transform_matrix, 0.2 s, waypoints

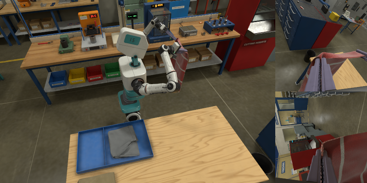R 488 -112 605, 90 24 -37, -41 16 -90, 3. L 492 113 607, 57 -68 -47, -39 -72 57, 4. Base. Camera -178 -1234 1386, 14 69 -70, 97 -25 -4
right matrix: 0.159 -0.415 0.896 0.488 -0.957 0.158 0.243 -0.112 -0.242 -0.896 -0.372 0.605; gripper: 0.003
left matrix: 0.722 -0.394 0.569 0.492 0.137 -0.724 -0.676 0.113 0.678 0.566 -0.469 0.607; gripper: 0.004
base: 0.000 0.000 0.000

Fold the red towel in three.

right matrix: 0.160 -0.417 0.895 0.490 -0.957 0.156 0.243 -0.111 -0.241 -0.896 -0.374 0.604; gripper: 0.000
left matrix: 0.723 -0.396 0.566 0.493 0.135 -0.723 -0.678 0.114 0.677 0.567 -0.469 0.606; gripper: 0.005
base: 0.055 0.000 0.000
